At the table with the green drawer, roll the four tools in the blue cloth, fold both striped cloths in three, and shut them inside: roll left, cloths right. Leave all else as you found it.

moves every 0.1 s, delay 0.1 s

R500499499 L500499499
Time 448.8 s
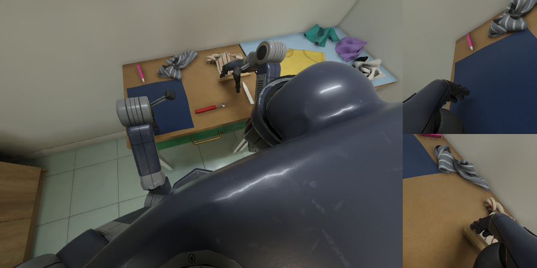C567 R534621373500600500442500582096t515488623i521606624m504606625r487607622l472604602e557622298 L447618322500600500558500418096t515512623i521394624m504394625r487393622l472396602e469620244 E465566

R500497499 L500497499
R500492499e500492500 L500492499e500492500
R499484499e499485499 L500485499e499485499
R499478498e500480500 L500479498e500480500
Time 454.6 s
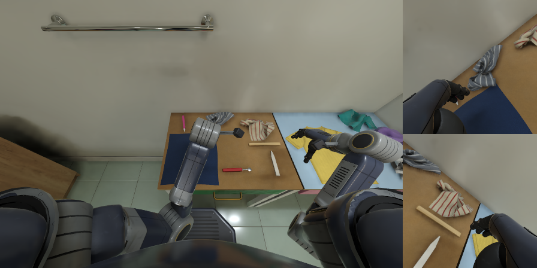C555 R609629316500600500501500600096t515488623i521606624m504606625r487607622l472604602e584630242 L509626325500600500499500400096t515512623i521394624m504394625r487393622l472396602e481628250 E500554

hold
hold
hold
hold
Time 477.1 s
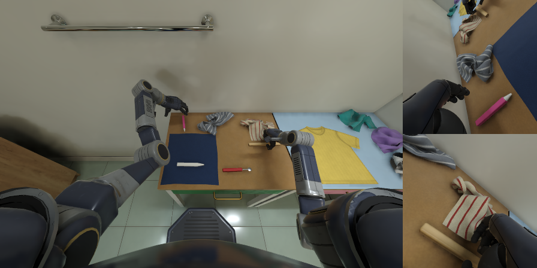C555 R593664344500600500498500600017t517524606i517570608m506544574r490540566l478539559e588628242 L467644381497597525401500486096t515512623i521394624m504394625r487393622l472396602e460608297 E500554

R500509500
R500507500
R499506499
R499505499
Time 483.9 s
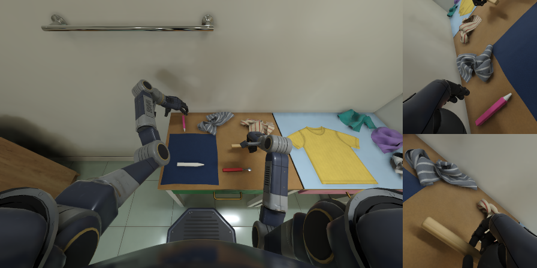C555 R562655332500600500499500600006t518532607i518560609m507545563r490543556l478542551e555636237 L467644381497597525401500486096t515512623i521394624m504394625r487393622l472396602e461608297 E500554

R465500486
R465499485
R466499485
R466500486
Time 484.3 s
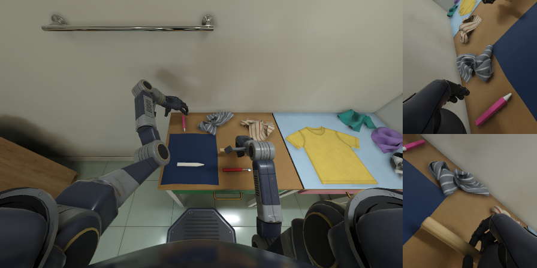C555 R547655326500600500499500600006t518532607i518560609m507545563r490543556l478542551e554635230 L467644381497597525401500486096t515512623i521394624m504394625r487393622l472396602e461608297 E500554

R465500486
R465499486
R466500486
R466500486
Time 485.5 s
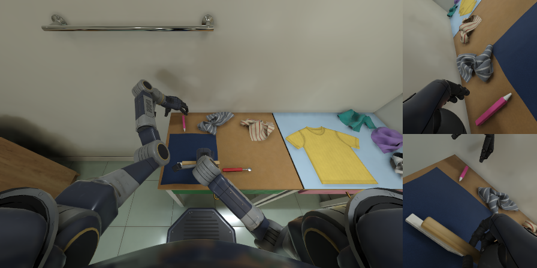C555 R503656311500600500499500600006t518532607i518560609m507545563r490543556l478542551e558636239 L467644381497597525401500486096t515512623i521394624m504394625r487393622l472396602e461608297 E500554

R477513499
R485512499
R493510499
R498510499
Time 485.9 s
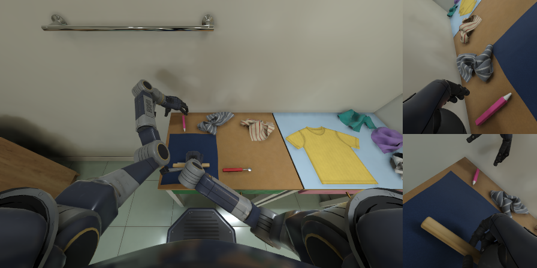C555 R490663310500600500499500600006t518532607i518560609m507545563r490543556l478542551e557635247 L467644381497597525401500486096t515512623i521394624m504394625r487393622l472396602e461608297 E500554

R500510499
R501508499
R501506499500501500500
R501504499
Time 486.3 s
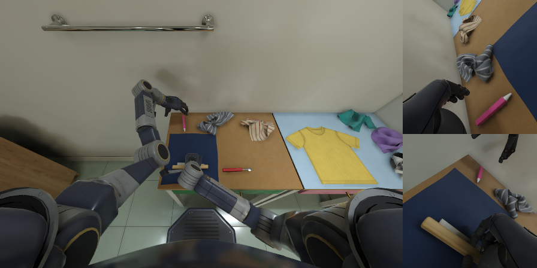C555 R490667310500600500499500600006t518532607i518560609m507545563r490543556l478542551e557635246 L467644381497597525401500486096t515512623i521394624m504394625r487393622l472396602e461608297 E500554

hold
hold
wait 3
R501500499
hold
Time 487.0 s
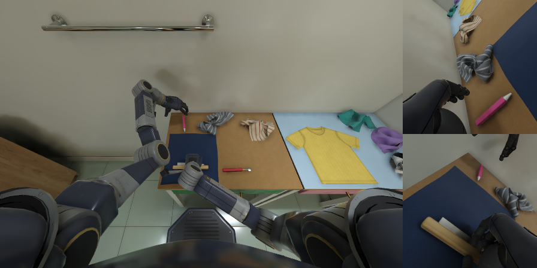C555 R490668310500600500500500600006t518532607i518560609m507545563r490543556l478542551e557635246 L467644381497597525401500486096t515512623i521394624m504394625r487393622l472396602e461608297 E500554

hold
hold
Rt500503499i501496499
Rt500501500i500499500
Rt500498500i500502500
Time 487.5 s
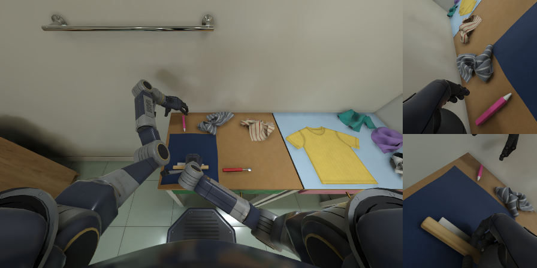C555 R490668310500600500500500600006t518532607i518560609m507545563r490543556l478542551e557635245 L467644381497597525401500486096t515512623i521394624m504394625r487393622l472396602e461608297 E500554

Rt500497500i500503500
Rt500495501i500504500
Rt500495500i499507499m500499503r500499502l500499501
Rt500498499i499507499m500499506r500498506l501498505
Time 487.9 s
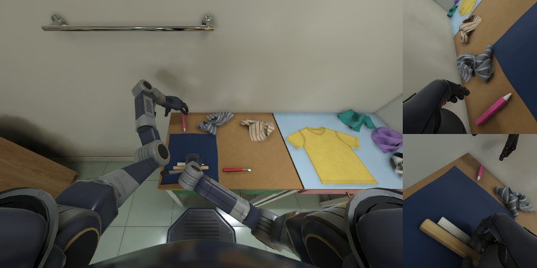C555 R490668310500600500500500600010t518528607i518563608m507545563r490543556l478542551e557635245 L467644381497597525401500486096t515512623i521394624m504394625r487393622l472396602e461608297 E500554

Rm500500506r500499504l500499503
Ri500501500m500500506r500499503l501498505
Ri500499500m500500505r500499505l500500503
Ri500498500
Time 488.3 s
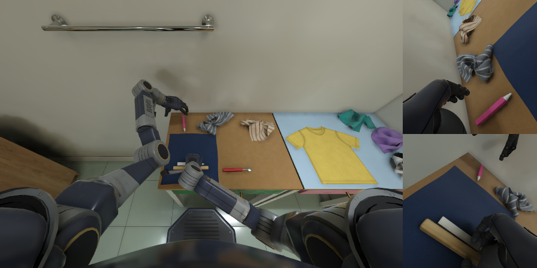C555 R490668310500600500500500600015t518526606i517569607m507544570r490541560l478540555e557635245 L467644381497597525401500486096t515512623i521394624m504394625r487393622l472396602e461608297 E500554

Rm500500502r500500504l500500502
hold
R501498499t500498500i500501500
R501496499l501500501
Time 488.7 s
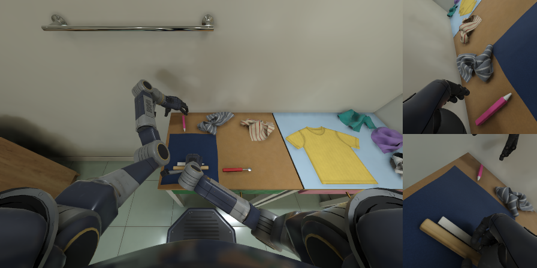C555 R490668310500600500500500600014t518526606i517568607m507544574r490540566l478540558e557635245 L467644381497597525401500486096t515512623i521394624m504394625r487393622l472396602e461608297 E500554

R501493499
R500488499l501499501
R504485499
R510485499
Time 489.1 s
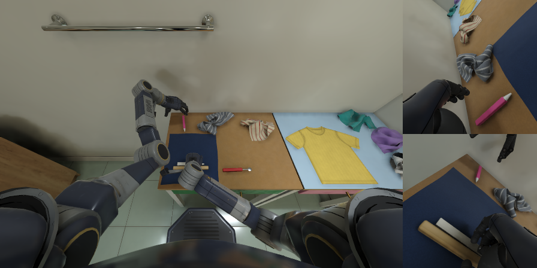C555 R490665310500600500500500600017t518525606i517569607m507544574r490540566l479539559e557635246 L467644381497597525401500486096t515512623i521394624m504394625r487393622l472396602e461608297 E500554

R518486499
R528488498
R534490497
R536491496
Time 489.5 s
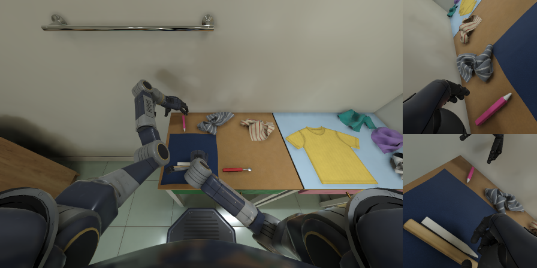C555 R498659309500600500500500600017t518524606i517569607m507544574r490540566l479539560e558636240 L467644381497597525401500486096t515512623i521394624m504394625r487393622l472396602e461608297 E500554

R537494497501499500500
R538497497
R538498497500499500500
R538499497
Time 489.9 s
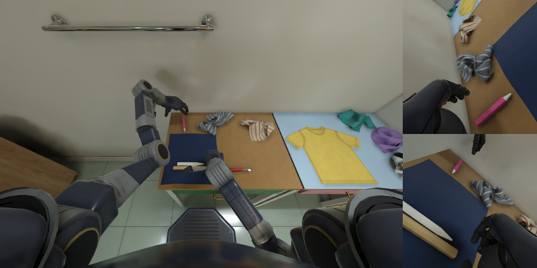C555 R515656308500600500499500600017t518524606i517569607m507544574r490540566l479539560e559634223 L467644381497597525401500486096t515512623i521394624m504394625r487393622l472396602e461608297 E500554

R538501497500499499500e490492473
R538501498
R537503498500499500500
R534507498
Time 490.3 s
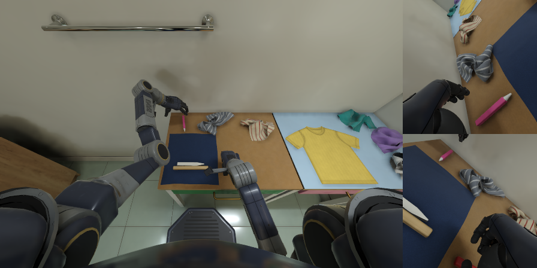C555 R532657308500600500498500600017t518524606i517569607m507544574r490540566l479539560e555630211 L467644381497597525401500486096t515512623i521394624m504394625r487393622l472396602e461608297 E500554

R527508498
R518506499
R510504499
hold
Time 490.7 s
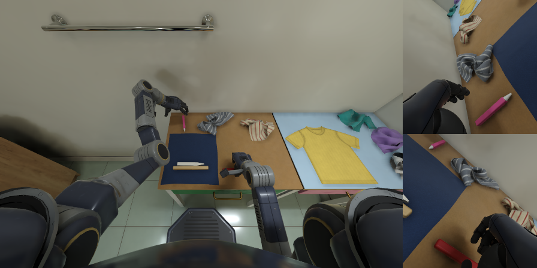C555 R544659307500600500497500600017t518524606i517569607m507544574r490540566l479539560e552628206 L467644381497597525401500486096t515512623i521394624m504394625r487393622l472396602e461608297 E500554

hold
hold
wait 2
R499500500
hold
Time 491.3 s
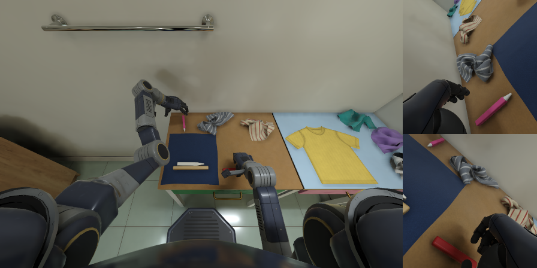C555 R545660307500600500497500600017t518524606i517569607m507544574r490540566l479539560e552628206 L467644381497597525401500486096t515512623i521394624m504394625r487393622l472396602e461608297 E500554

hold
hold
R500503499
R500507499
R501511499
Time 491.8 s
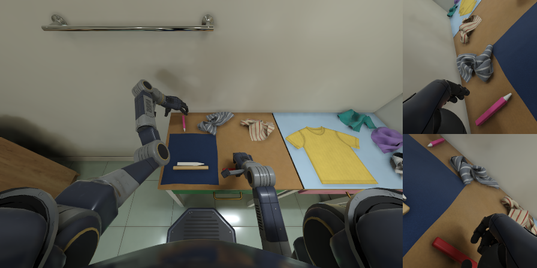C555 R544660307500600500497500600017t518524606i517569607m507544574r490540566l479539560e552628206 L467644381497597525401500486096t515512623i521394624m504394625r487393622l472396602e461608297 E500554

R501513499
R501512499
R500510499
R500509499
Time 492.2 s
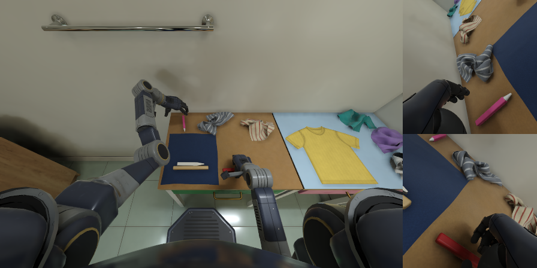C555 R545666307500600500497500600017t518524606i517569607m507544574r490540566l479539560e552628205 L467644381497597525401500486096t515512623i521394624m504394625r487393622l472396602e461608297 E500554

R500508499
R500506499
R500504499
hold
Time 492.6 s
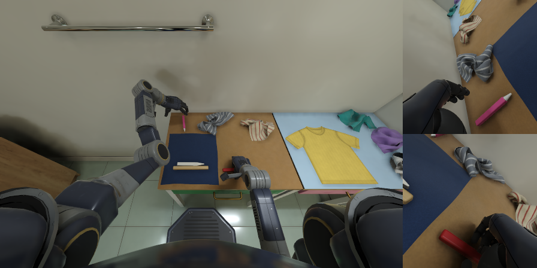C555 R545670307500600500497500600017t518524606i517569607m507544574r490540566l479539560e552627204 L467644381497597525401500486096t515512623i521394624m504394625r487393622l472396602e461608297 E500554

hold
hold
Rt500505500i500495500
hold
Ri501495500
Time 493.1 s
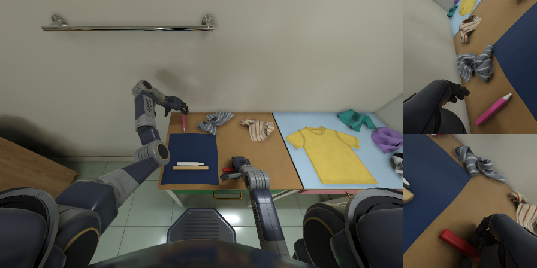C555 R545670307500600500497500600013t518527606i517566608m507544574r490540566l479539560e551627204 L467644381497597525401500486096t515512623i521394624m504394625r487393622l472396602e461608297 E500554

Rt500502500i501495500
Ri501495500
Rt500502500i500495500
Rt500503500i500495500
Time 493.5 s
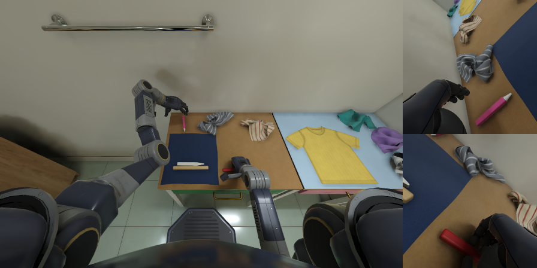C555 R545670307500600500497500600007t518530606i518560608m507544574r490540566l479539560e551627204 L467644381497597525401500486096t515512623i521394624m504394625r487393622l472396602e461608297 E500554

Rt500500499i500499499
Rt500502498i500498498m500500499r500500498l500501498
Rt501505498i501496497m500500497r500500497l500500497
Rl501500497
R500500499i501494498m500500497r500500497l501500497
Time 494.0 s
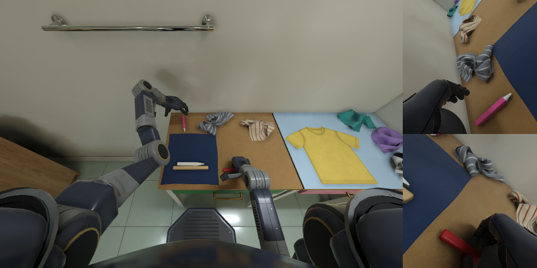C555 R545670307500600500497500600005t518531606i518560607m507544573r490540564l479539558e551627204 L467644381497597525401500486096t515512623i521394624m504394625r487393622l472396602e461608297 E500554

Rt500504498m500500497r500500497
Rm500500497l500500498
Rm500500497r500500497l500500498
R500499499
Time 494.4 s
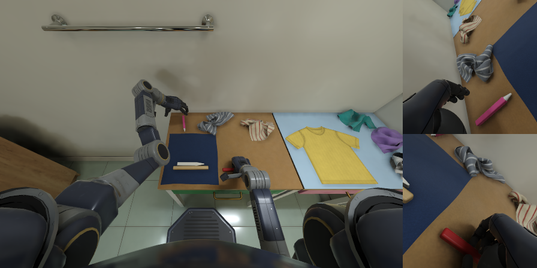C555 R545670307500600500497500600005t518532606i518560608m507544569r490540561l479539555e552627204 L467644381497597525401500486096t515512623i521394624m504394625r487393622l472396602e461608297 E500554

R500498499m500500497r500501497l500501498
R500495500
R500491500t499504498m500500497l500501498
R500490499m500501498r500501499
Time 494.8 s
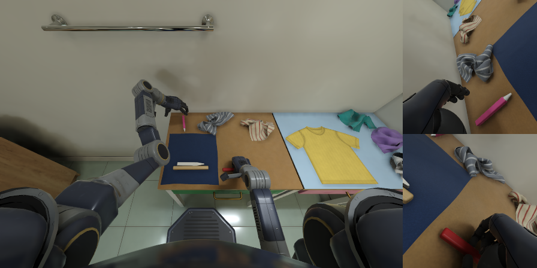C555 R545669307500600500497500600005t518532606i518560608m507544565r490540558l479540552e552627204 L467644381497597525401500486096t515512623i521394624m504394625r487393622l472396602e461608297 E500554

R500490499
R499490499
R498490499i501493496r499501499l500501500
R493490500
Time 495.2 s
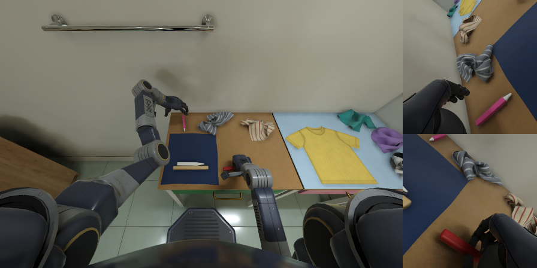C555 R544665307500600500497500600005t517532606i518560608m507545563r490541557l478541551e552628205 L467644381497597525401500486096t515512623i521394624m504394625r487393622l472396602e461608297 E500554

R485489502
R477489503
R472489504500501500500
R470489504
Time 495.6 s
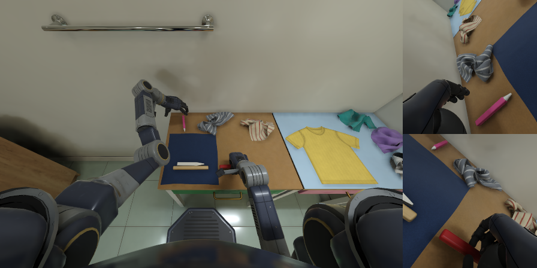C555 R538660308500600500497500600005t517532606i518560608m507545563r490542556l478542551e553629208 L467644381497597525401500486096t515512623i521394624m504394625r487393622l472396602e461608297 E500554

R469491504
R469494504
R469496504500501500500
R468498504
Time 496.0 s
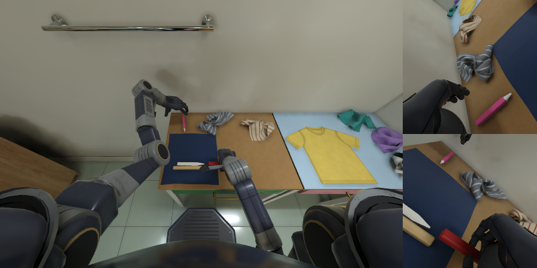C555 R525657311500600500498500600005t517532606i518560608m507545563r490542556l478542551e557633218 L467644381497597525401500486096t515512623i521394624m504394625r487393622l472396602e461608297 E500554

R468499504
R468500504
R468500504
R469499504500501501500
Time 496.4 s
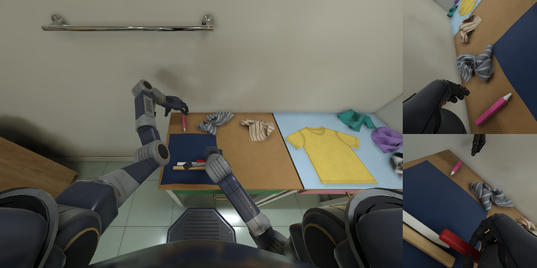C555 R510656313500600500499500600005t517532606i518560608m507545563r490542556l478542551e558635232 L467644381497597525401500486096t515512623i521394624m504394625r487393622l472396602e461608297 E500554

R469499503
R471501503
R474504502
R477507500
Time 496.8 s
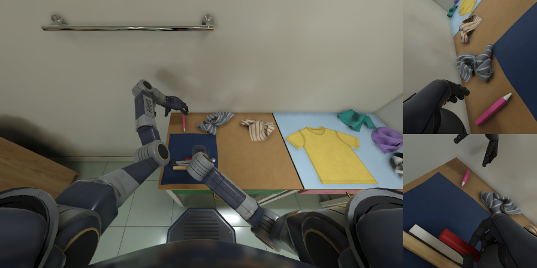C555 R496657315500600500500500600005t517532606i518560608m507545563r490542556l478542551e557635247 L467644381497597525401500486096t515512623i521394624m504394625r487393622l472396602e461608297 E500554

R481509499
R485508499
R489506499
R493503499
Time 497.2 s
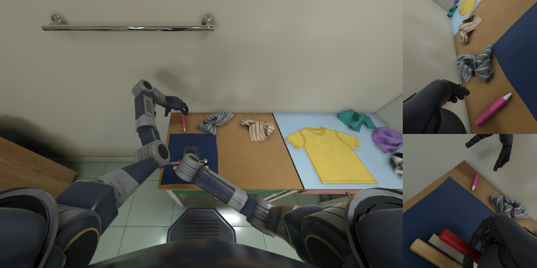C555 R488660315500600500500500600005t517532606i518560608m507545563r490542556l478542551e554634254 L467644381497597525401500486096t515512623i521394624m504394625r487393622l472396602e461608297 E500554

hold
hold
hold
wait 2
R501500499
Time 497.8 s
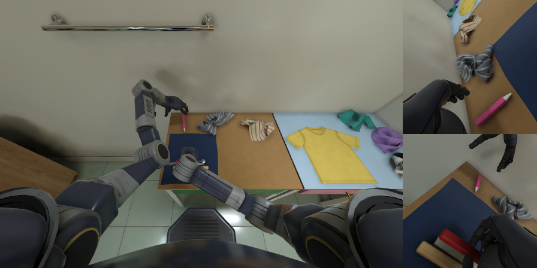C555 R486661315500600500500500600005t517532606i518560608m507545563r490542556l478542551e554634256 L467644381497597525401500486096t515512623i521394624m504394625r487393622l472396602e461608297 E500554

hold
R501499500
hold
hold
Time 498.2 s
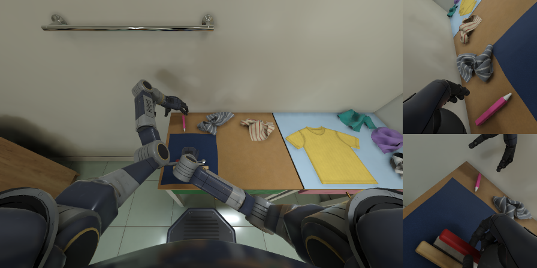C555 R486661315500600500500500600005t517532606i518560608m507545563r490542556l478542551e554634255 L467644381497597525401500486096t515512623i521394624m504394625r487393622l472396602e461608297 E500554

R500502499
R500504498
R501506498
R501508498
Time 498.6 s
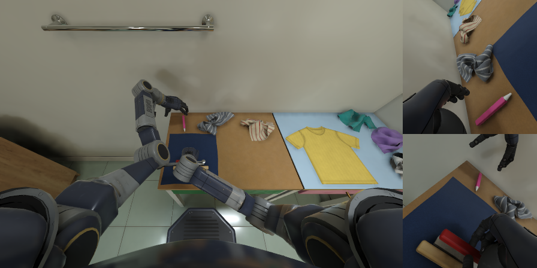C555 R486663315500600500500500600005t517532606i518560608m507545563r490542556l478542551e554634255 L467644381497597525401500486096t515512623i521394624m504394625r487393622l472396602e461608297 E500554

R500509498
R500508499
R500506499
R501505499
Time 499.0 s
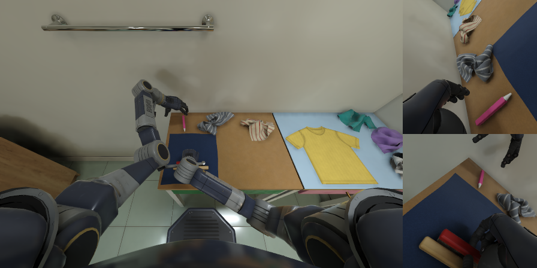C555 R486667315500600500500500600005t517532606i518560608m507545563r490542556l478542551e555634253 L467644381497597525401500486096t515512623i521394624m504394625r487393622l472396602e461608297 E500554

hold
hold
hold
hold
Rt500501499i501496498
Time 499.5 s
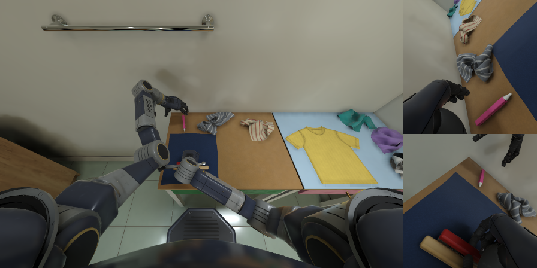C555 R486667315500600500500500600005t517532606i518560608m507545563r490542556l478542551e555634253 L467644381497597525401500486096t515512623i521394624m504394625r487393622l472396602e461608297 E500554

Rt501500500i500499500
Rt500498500i500501500
Rt500497500i500503500
Rt500495502i500504500
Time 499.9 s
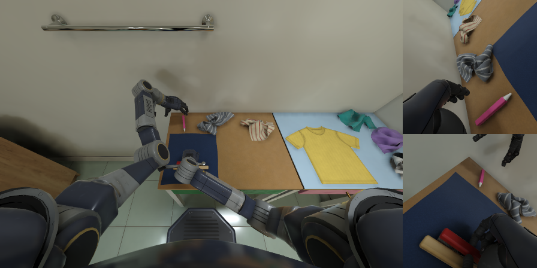C555 R486667315500600500500500600006t518532605i518562609m507545563r490542556l478542551e555634253 L467644381497597525401500486096t515512623i521394624m504394625r487393622l472396602e461608297 E500554

Rt499494501i499506499m500499503r500499502l500499501
Rt499494501i499504499m500499506r501497503l500500503
Rt499494500m500500506r500499506l501498505
Rt500496501m499500506l501499503
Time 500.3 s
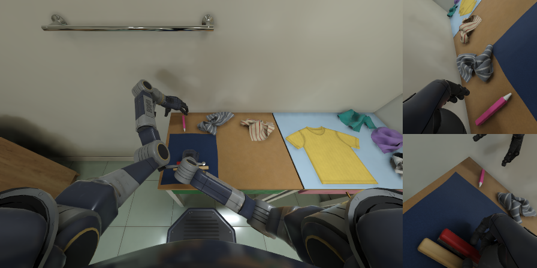C555 R486667315500600500500500600014t517526606i517567608m507544568r490540559l478541553e555634253 L467644381497597525401500486096t515512623i521394624m504394625r487393622l472396602e461608297 E500554

Rm499500505r500499503l501498504
R500500499r500500502
Rt500499501m500500502r500500502l501499503
Rr500500502l500500502
Rr500500502 Lm500501500
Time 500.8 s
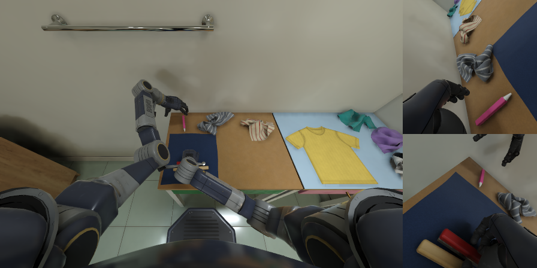C555 R486667315500600500500500600016t517524606i517568608m506544573r490540564l479539558e555634253 L467644381497597525401500486096t515512623i521394624m504394625r487393622l472396602e461608297 E500554

Rt500500501m500500501 Li498500500m500515500r500508501l500501501
Li496500500m500547485r500538496l502520507
Rt501500501 Li495500500m501555465r502563471l505552498
Lm502541453r502553450l507562471
